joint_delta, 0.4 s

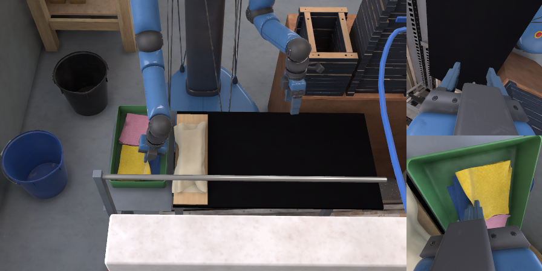R joints -9 15 69 -15 -86 11, 514 -205 22, 0 -27 -96, -1 -96 27, 3. L joints 19 -13 130 3 -101 -100, 383 306 185, 28 4 -96, -95 -13 -28, 64. Torso joints 625. Base. Camera 1361 -18 1542, -53 1 -85, 0 100 1

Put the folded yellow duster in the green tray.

R496506484497504506501 B500500500
